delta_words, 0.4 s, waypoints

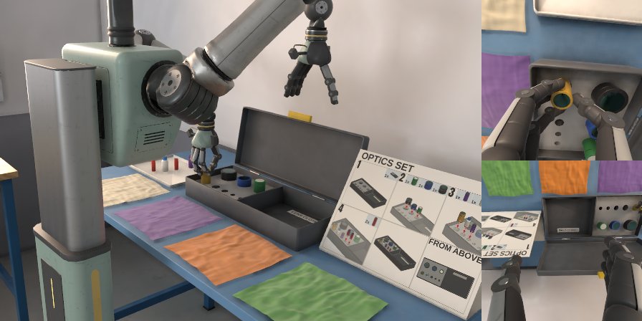R 205 238 1379, 0 100 0, -69 0 72, 126, tips 0 -75 145, 23 74 147, 0 74 147, -23 74 147. L -108 552 1633, 0 100 0, 76 0 65, 29, tips 0 25 144, 23 -4 145, 0 -23 146, -23 0 145. Base. Camera 647, 1 30 95, 100 -2 0

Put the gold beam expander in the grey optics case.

R right 0 L down 10 close 15t500492498i500502499m500508498r500501500 B500500500
